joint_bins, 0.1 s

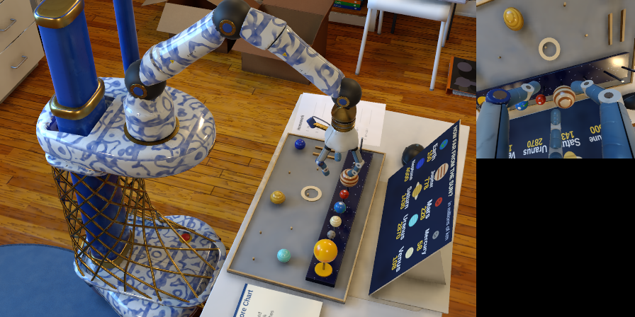R joints -3 41 -4 83 3 55 -45, 621 5 145, 0 1 -100, 73 68 1, 56, tips 0 -36 147, 31 18 147, -31 18 146. Torso joints 518. Camera 782 -1259 1378, -24 68 -69, 95 31 -3

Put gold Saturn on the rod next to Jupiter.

128 128 128 128 128 128 128 102 128 128 128 128 128 128 128 128 128 128
